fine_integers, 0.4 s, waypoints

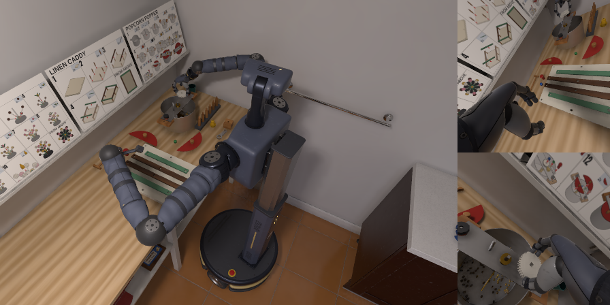R 672 -212 1047, 1 0 -100, 97 24 1, 52, tips 14 13 124, 24 79 125, 7 80 126, -10 43 56, -22 42 51. L 430 401 1123, 0 0 -100, -87 50 0, 41, tips 16 -19 124, 24 -75 125, 6 -75 125, -10 -41 66, -21 -39 60. Base. Camera -334 761 2090, 36 -56 -75, -79 -60 7
67205,-21216,104695,19309,24630,108,5188,1419,1290,12450,2378,7936,12547,669,8021,12556,-975,4303,5568,-2200,4171,5087,43032,40059,112328,-15682,27220,-15,4061,1561,-1902,12428,2354,-7464,12546,609,-7463,12477,-973,-4058,6561,-2135,-3929,5972,0,0,0

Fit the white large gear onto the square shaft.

66447,-17464,103689,16328,26805,132,3694,1517,3486,12142,2269,6924,12438,649,6881,12329,-985,4326,5555,-2168,4171,5085,43019,40056,112365,-15680,27219,-20,4070,1580,-1906,12433,2281,-7518,12481,611,-7456,12480,-976,-4015,6502,-2077,-3939,5918,0,-2,-1
